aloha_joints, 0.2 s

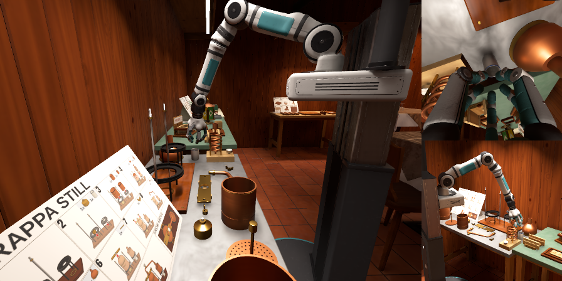R joints 9 58 96 -50 16 89, 641 -148 136, 22 -25 -94, 60 -73 33, 33, tips 0 -25 147, 23 -7 147, 14 20 147, -14 20 147, -23 -7 147. Torso joints 842. Base. Camera 189 844 425, 33 -91 -26, -94 -34 -2
[0.162, 1.017, 1.676, -0.877, 0.282, 1.550, 0.21, 0.000, -0.025, 0.147, 0.023, -0.007, 0.147, 0.014, 0.020, 0.147, -0.014, 0.020, 0.147, -0.023, -0.007, 0.147, 0.842, 0.000, 0.000, 0.000]

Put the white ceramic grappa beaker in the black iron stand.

[0.156, 1.032, 1.665, -0.916, 0.293, 1.615, 0.21, 0.000, -0.024, 0.147, 0.024, -0.008, 0.147, 0.014, 0.020, 0.147, -0.014, 0.020, 0.147, -0.024, -0.007, 0.147, 0.842, 0.000, 0.000, 0.000]
